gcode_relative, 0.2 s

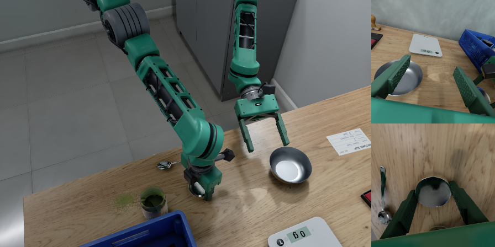R 527 -49 9, 0 0 -100, 90 44 0, 64. L 495 146 123, 97 0 -25, 0 -100 0, 90. Base. Camera 877 -154 781, -60 12 -79, 21 98 -1

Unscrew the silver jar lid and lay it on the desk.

T1 G91 G1 X0.0 Y0.0 Z0.0 A0.0 B0.0 C0.0 S80.0
